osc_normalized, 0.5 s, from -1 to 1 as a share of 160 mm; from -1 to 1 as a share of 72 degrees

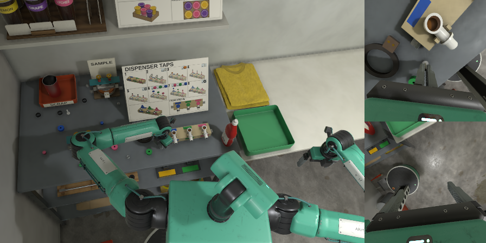R 308 -464 340, 0 0 -100, 0 -100 0, 110. L 519 181 37, -1 -1 -100, -72 -69 1, 5. Base. Camera -196 209 1453, 52 -8 -85, 0 -100 10

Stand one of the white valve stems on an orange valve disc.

[0.000, 0.000, 0.000, 0.000, 0.000, 0.000, -1.00, 0.193, -0.230, 0.408, 0.015, -0.049, 0.000, 1.00, 0.000, 0.000, 0.000]
